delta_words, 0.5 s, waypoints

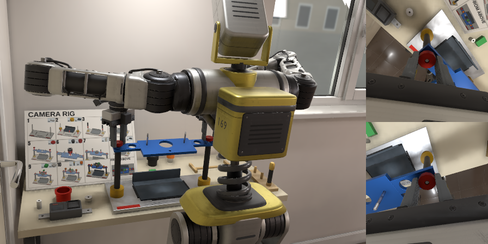R 137 443 1234, 0 100 0, 96 0 26, 32. L -190 444 1111, 1 100 0, 57 0 82, 33. Base. Camera 668, 2 30 95, 100 -8 0

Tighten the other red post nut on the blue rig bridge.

R cw 58 tipleft 1 close 4 L up 1 cw 62 close 4 B500500500
